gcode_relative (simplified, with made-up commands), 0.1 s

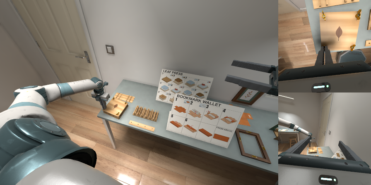R 658 -60 575, 11 99 -10, 99 -11 0, 128. L 478 614 74, 0 0 -100, 24 -97 0, 5. Base. Camera 125 46 833, 60 39 -70, 54 -84 0

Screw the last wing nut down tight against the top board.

T2 G91 G1 X-0.3 Y0.2 Z0.3 A0.0 B0.0 C0.0 S34.0
